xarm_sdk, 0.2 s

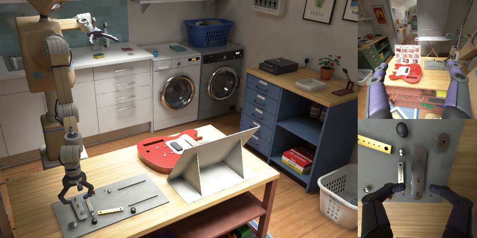R -24 -706 55, 0 0 -100, -100 -8 0, 45, tips 0 -31 130, 0 31 131. L 295 -60 544, 21 -95 -21, -98 -21 0, 126, tips 0 75 146, 0 -74 147. Base. Camera -126 -1806 979, 40 79 -46, 90 -44 3
right.set_servo_cartesian([-23.7, -705.8, 54.8, -179.9, 0.1, -85.6])
right.set_gripper_position(306)
right.move_thumb(0.0, -31.3, 130.4)
right.move_index(0.0, 30.7, 130.7)
left.set_servo_cartesian([295.1, -59.7, 544.0, 179.6, -77.6, -77.3])
left.set_gripper_position(850)
left.move_thumb(0.0, 74.5, 146.0)
left.move_index(0.0, -74.1, 146.5)
base.move(0.0, 0.0, 0.0)

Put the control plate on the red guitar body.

right.set_servo_cartesian([-24.9, -706.3, 34.2, -180.1, -0.2, -85.5])
right.set_gripper_position(307)
right.move_thumb(0.0, -31.8, 130.9)
right.move_index(0.0, 31.0, 130.9)
left.set_servo_cartesian([295.2, -59.7, 544.0, 179.1, -77.6, -76.9])
